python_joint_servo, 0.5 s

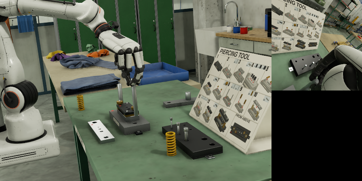R joints 32 -15 117 -36 48 23, 465 -302 196, 5 -6 -100, 57 -82 8, 3, tips 21 52 176, 34 79 178, 9 74 178, -14 61 79, -31 59 72. Torso joints 397. Base. Camera 129 -1501 469, 27 93 -24, 95 -30 -9
arm.servo_j([0.563, -0.269, 2.041, -0.621, 0.843, 0.399])
arm.gripper.move(0.003)
arm.move_thumb(0.021, 0.052, 0.176)
arm.move_index(0.034, 0.079, 0.178)
arm.move_middle(0.009, 0.074, 0.178)
arm.move_ring(-0.014, 0.061, 0.079)
arm.move_little(-0.031, 0.059, 0.072)
torso.move(0.397)
base.move(0.000, 0.000, 0.000)

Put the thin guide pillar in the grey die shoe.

arm.servo_j([0.548, -0.284, 2.099, -0.631, 0.819, 0.438])
arm.gripper.move(0.000)
arm.move_thumb(0.022, 0.071, 0.170)
arm.move_index(0.031, 0.068, 0.174)
arm.move_middle(0.008, 0.067, 0.174)
arm.move_ring(-0.015, 0.061, 0.080)
